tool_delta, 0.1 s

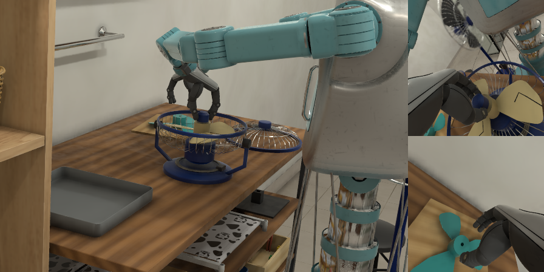R -32 544 2249, 0 100 0, -79 0 61, 60, tips 15 9 124, 21 84 126, 4 84 125. L 38 473 1823, 0 100 -1, -87 -1 -50, 26, tips 15 -26 124, 21 -68 125, 4 -67 125. Base. Camera 642, 2 28 96, 100 -9 0

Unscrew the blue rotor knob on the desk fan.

R500500499500500500501t500500500i500500500m500499500 L500501499500500447485t502483495i499512497m500506498
